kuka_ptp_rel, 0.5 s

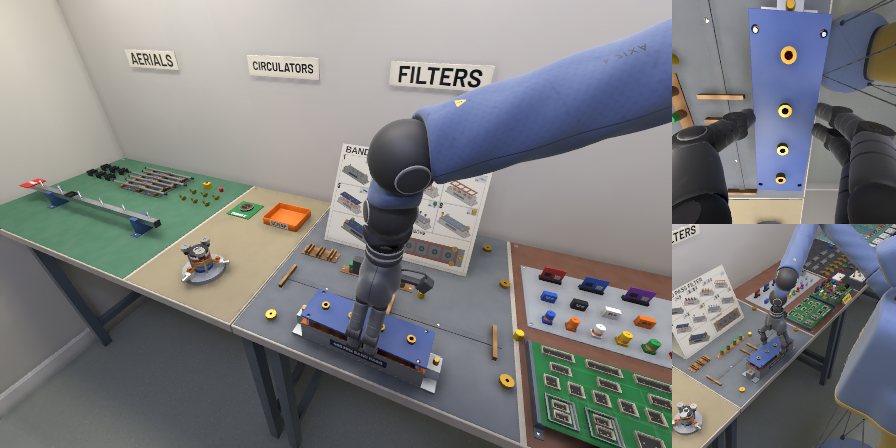R joints 119 13 -107 128 -64 15 32, 512 76 84, 0 2 -100, -99 13 0, 73, tips 0 -48 176, 15 48 178, -15 48 178. Torso joints 596. Camera 140 26 577, 78 27 -57, 32 -95 0

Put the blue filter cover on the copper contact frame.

PTP_REL {A1 -0.80, A2 -0.29, A3 -0.53, A4 0.02, A5 0.17, A6 -1.10, A7 0.05}
GRIP(58.0)
